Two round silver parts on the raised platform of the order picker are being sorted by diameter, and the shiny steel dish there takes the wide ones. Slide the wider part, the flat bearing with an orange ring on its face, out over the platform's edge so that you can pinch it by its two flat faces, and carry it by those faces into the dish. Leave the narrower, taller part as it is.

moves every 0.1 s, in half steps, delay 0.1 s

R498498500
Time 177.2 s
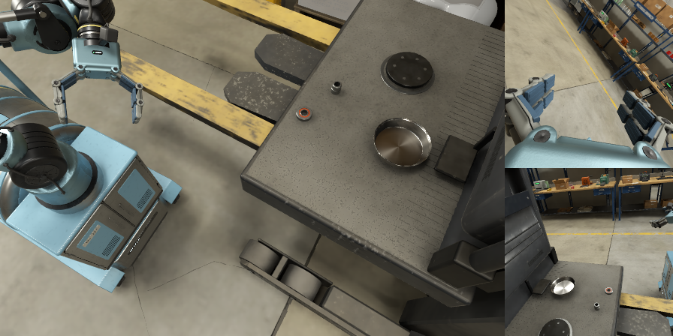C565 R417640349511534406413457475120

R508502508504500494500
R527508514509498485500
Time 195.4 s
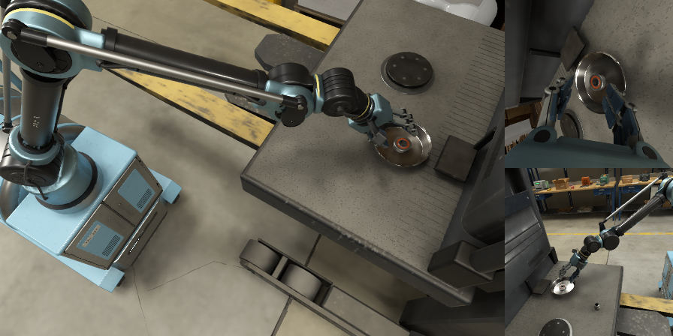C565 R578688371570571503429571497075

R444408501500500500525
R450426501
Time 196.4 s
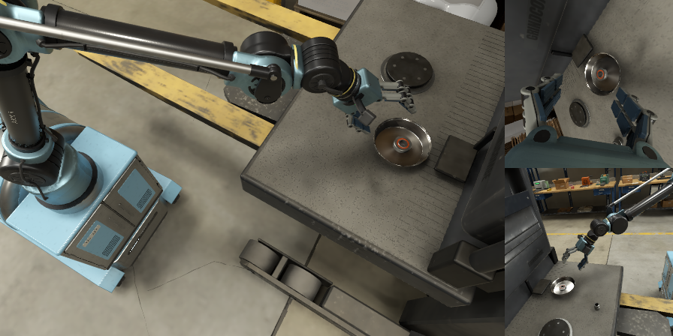C565 R567671371570571503429570497100

hold
hold
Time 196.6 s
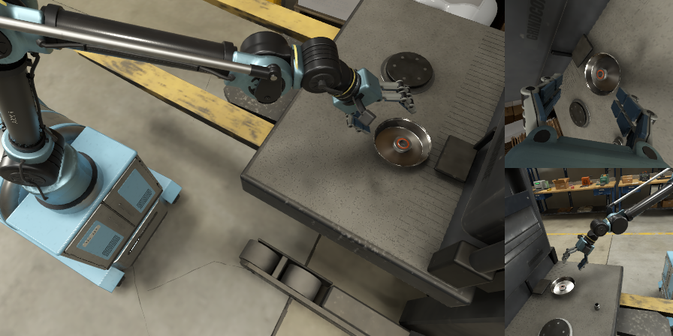C565 R567671371570571503429570497100

hold
hold
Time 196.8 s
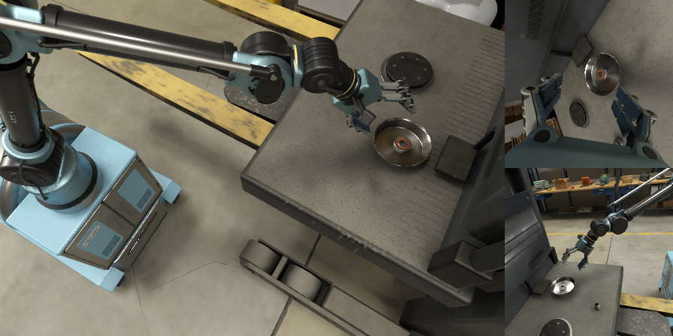C565 R567671371570571503429570497100

done
